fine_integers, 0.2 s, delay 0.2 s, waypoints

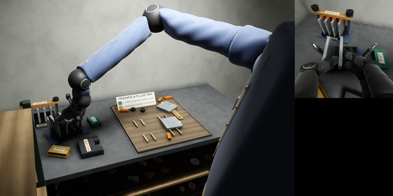R 933 -130 951, 63 -22 -75, -38 -92 -4, 16, tips 0 -26 175, 15 12 180, -15 12 180. Camera 97 611 1654, 41 -78 -46, -87 -49 5
93280,-12968,95079,27877,-5740,10727,1560,0,-2591,17510,1517,1207,17996,-1517,1230,18006

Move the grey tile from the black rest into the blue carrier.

91238,-12398,99079,27739,-5698,10766,1493,0,-2521,17425,1517,1162,17980,-1517,1243,18040
